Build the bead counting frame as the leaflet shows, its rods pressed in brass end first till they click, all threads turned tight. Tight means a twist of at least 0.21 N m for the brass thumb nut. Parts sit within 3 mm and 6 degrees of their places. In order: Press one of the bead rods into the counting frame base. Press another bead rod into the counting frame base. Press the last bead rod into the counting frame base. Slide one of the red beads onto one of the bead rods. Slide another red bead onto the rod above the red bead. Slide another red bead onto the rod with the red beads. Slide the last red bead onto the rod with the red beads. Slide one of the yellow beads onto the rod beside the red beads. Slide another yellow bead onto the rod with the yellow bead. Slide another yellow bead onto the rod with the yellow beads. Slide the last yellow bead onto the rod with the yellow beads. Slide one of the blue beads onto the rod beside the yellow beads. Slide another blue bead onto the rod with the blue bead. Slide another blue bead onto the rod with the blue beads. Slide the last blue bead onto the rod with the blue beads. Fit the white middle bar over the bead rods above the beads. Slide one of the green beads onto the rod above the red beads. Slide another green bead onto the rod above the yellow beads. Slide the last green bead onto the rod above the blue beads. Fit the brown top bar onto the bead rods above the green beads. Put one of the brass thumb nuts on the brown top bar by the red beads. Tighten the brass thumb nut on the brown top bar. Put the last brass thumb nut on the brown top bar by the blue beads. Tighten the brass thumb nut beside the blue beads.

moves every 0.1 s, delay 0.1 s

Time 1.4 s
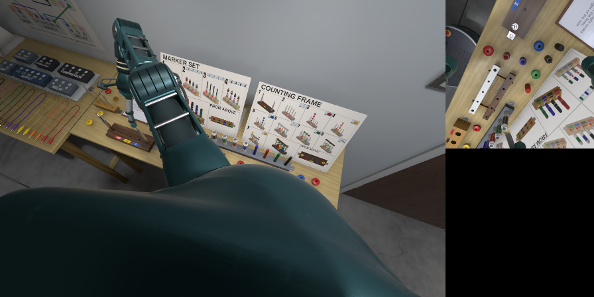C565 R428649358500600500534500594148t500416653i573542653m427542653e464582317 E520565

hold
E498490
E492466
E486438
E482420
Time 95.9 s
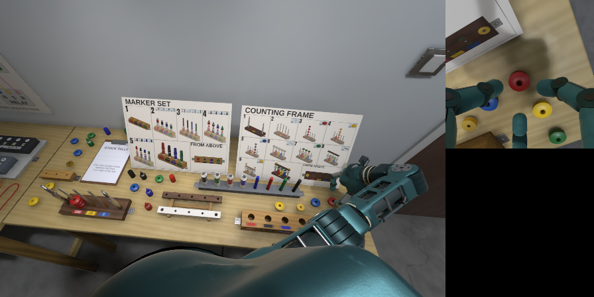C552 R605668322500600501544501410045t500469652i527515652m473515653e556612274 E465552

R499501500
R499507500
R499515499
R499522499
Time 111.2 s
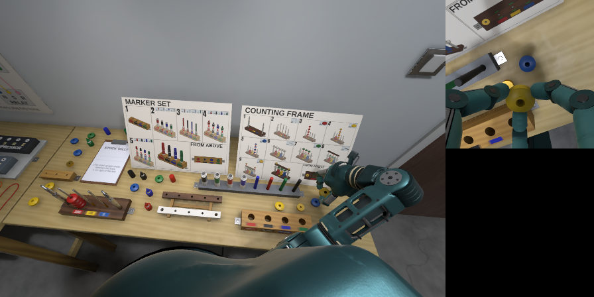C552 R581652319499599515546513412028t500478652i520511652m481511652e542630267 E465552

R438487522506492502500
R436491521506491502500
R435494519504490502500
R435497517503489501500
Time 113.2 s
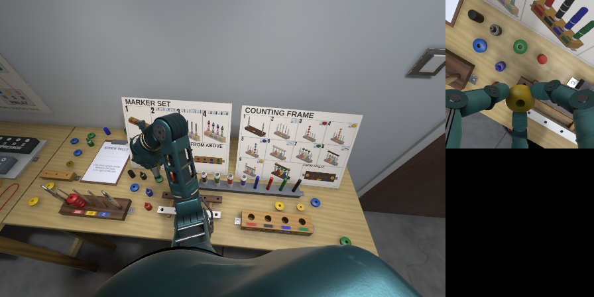C552 R435640335486599508599514497028t500478652i520511651m481511652e475635288 E465552

R435488491499482498500i490493495m510492495
R435487489499482497500i490493495m510492495
R436487485499482496500i490493495m510492495
R437487482499481496500i491493495m510492495
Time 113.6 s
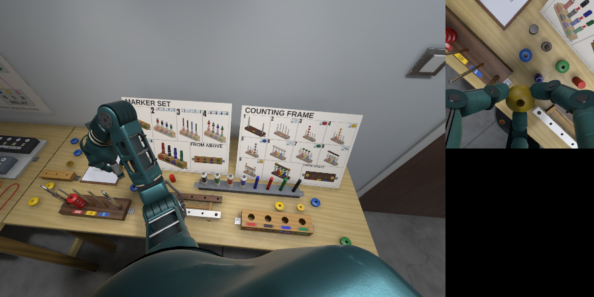C552 R407635330490599502597509523028t500478652i520511652m481511652e457624292 E465552

R440487478500480495500i491493495m510492495
R445490476500481494500i491493496m510492495
R457500477500484495500i491493496m510492495
R470511482500488497500i491493496m510492495
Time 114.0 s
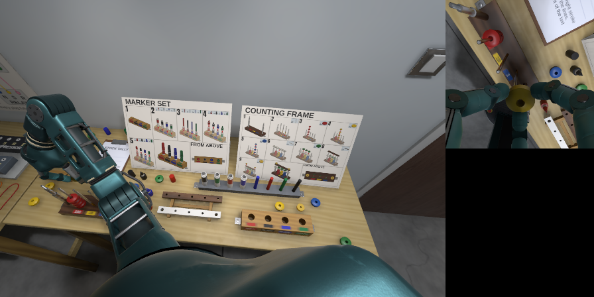C552 R386631321498600500588502547028t500478652i520511652m481511652e443613291 E465552

R485515491500494499500i490492495m510492495
R496513498500498500500i490492495m510492495
R501508500i490492495m510492495
R501502500500500501500i491492496m510492495
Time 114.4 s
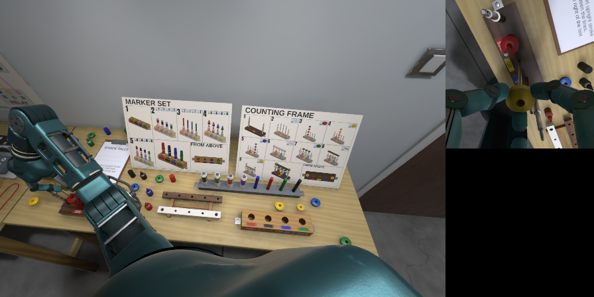C552 R380637317501600500584499554028t500478652i520511652m481511652e437611288 E465552

Ri491492496m510492495
Ri491492496m510492495
R500501500i490492495m510492495
R500507500i490492495m510492495
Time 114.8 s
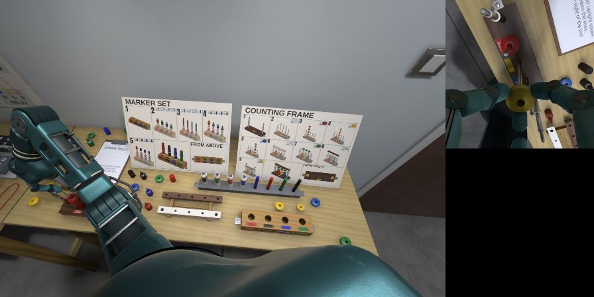C552 R380637317500600500584500554028t500478652i520511652m481511652e438611288 E465552

R500514500i491492495m510492495
R500521500i491492495m510492495
R500527500i491492495m510492495
R500536500i491492495m510492495
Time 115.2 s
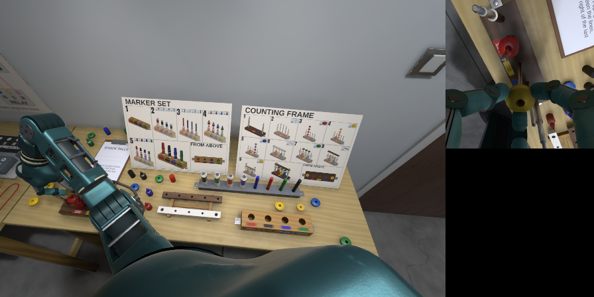C552 R380646317500600500584500554028t500478652i520511652m481511652e440615286 E465552

R500542500t500506498i493494497m508494496
R500542500t500502499i498498499m503498499
R500537500t500499500i501500500m499500500
R501527500t500499500i501501500m499501500
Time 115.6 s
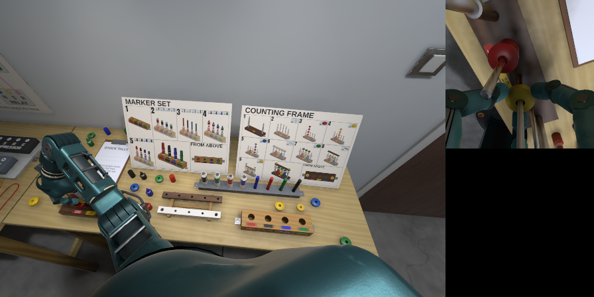C552 R380662317500600500584500554030t500477652i520512652m480511652e442619284 E465552

R501517500t500498500i501501500m498501500
R500508500t500498500i502501500m498501500
Rt500495500i504502500m495503500
Ri504502500m495503500
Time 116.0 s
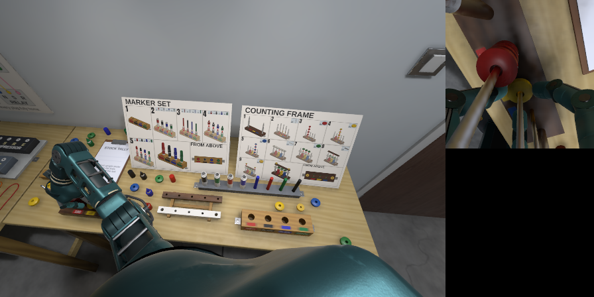C552 R380668317500600500584500554035t500474652i522513652m478513652e443622283 E465552

Rt500496500i503502500
hold
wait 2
R500497500e500497500
R500491500i501500500e500491500
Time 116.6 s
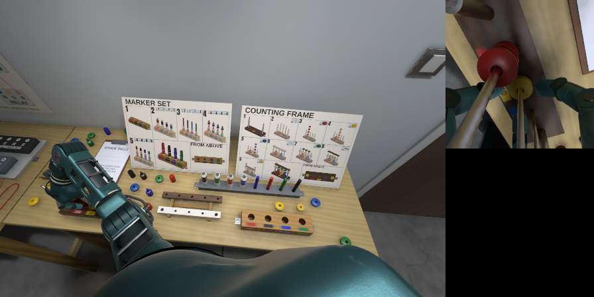C552 R380668317500600500584500554044t500470652i526515652m474515652e443622283 E465552

R500485500e500485500
R500480500e500481500
R500476500e499479500
R500474500e499478501
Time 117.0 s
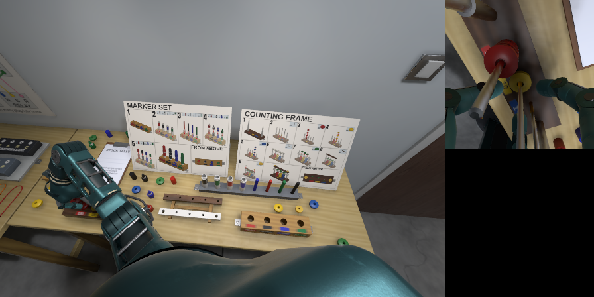C552 R380667317500600500584500554044t500470652i527515652m474515652e443620283 E465552

R500476500e499478500
R500479500e500479500
R500480500e500480500
R500481500e500480500
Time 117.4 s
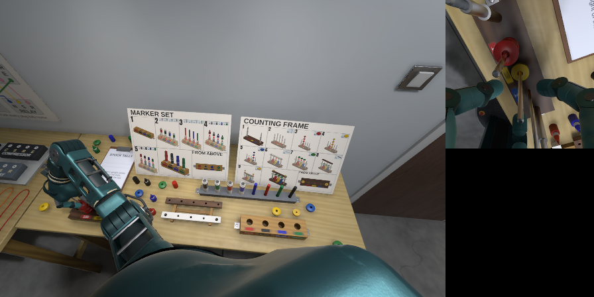C552 R380666317500600500584500554045t500470652i527515652m474515652e443621283 E465552

R501481500e500480500
R501480500e500479500
R500479500e500479500
R500479500e500479500
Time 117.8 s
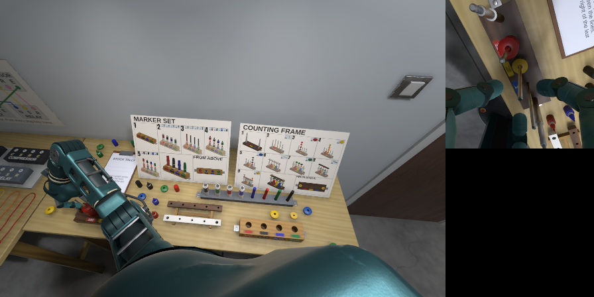C552 R380666317500600500584500554045t500470652i527515652m474515652e443621283 E465552

R500480500e500479500
R500479500e500479500
R500479500e500479500
R500479500e500479500
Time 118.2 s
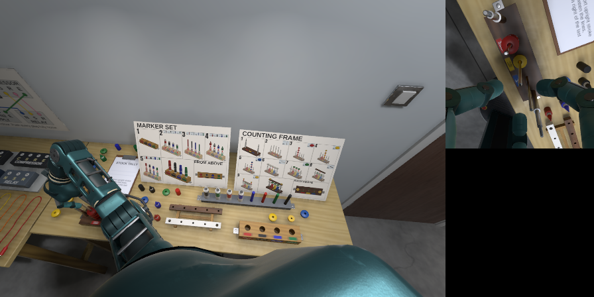C552 R380667317500600500584500554045t500470652i527515652m474515652e443621283 E465552

R500479500e500479500
R500481500e500480500
R500486500e501481499
R500492500e501487499
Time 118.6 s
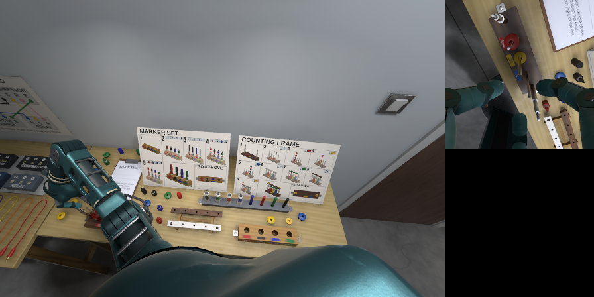C552 R380666317500600500584500554045t500470652i527515652m474515652e443621283 E465552

hold
hold
R507501501500501500500
R517504502500503500500
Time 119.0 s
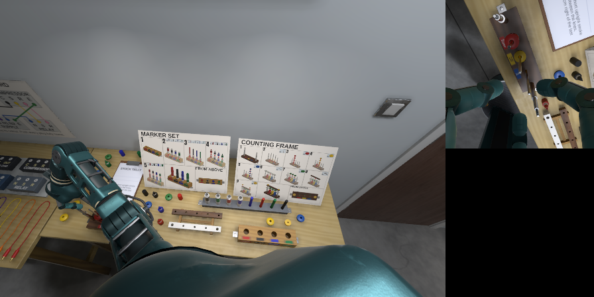C552 R380668317500600500584500554045t500470652i527515652m474515652e443622283 E465552

R533508503499505499500
R546510503499506499500
R556513504500507499500
R561514504500508499500
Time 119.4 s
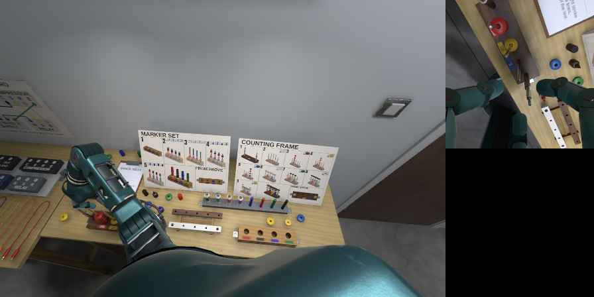C552 R393671318500600499588500548045t500470652i527515652m474515652e452630281 E465552

R563515503499509499500
R562515502499509498500
R562516501500509498500
R562516501500509498500
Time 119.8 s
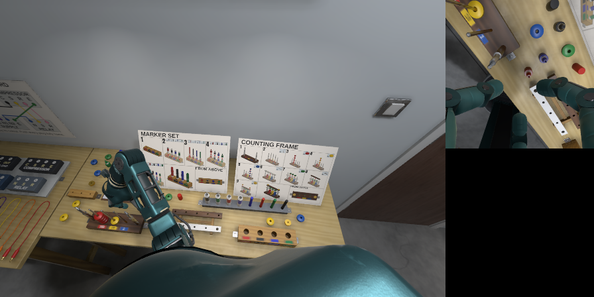C552 R423678320501600499594499535045t500470652i527515652m474515652e473643272 E465552

R562516501500509498500
R562517500500509498500
R562517499500509498500
R562517499500509498500
